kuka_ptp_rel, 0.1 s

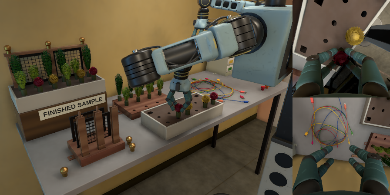R joints 100 60 -89 98 96 -99 -50, 482 -289 302, 0 0 -100, 0 100 0, 39, tips 19 -28 131, 19 27 131, -19 27 131, -19 -27 131. L joints 64 54 -89 136 -115 87 -77, 305 145 114, 0 0 -100, -94 -35 0, 16, tips 19 16 131, 19 -17 131, -19 -19 131, -19 19 131. Torso joints 756. Base. Camera -190 871 552, 63 -66 -41, -73 -69 0

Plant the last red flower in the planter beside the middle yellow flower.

R: GRIP(39.3)
L: PTP_REL {A1 -0.25, A2 -0.09, A3 -0.19, A4 -0.17, A5 -0.39, A6 -0.19, A7 0.01}
L: GRIP(1.5)
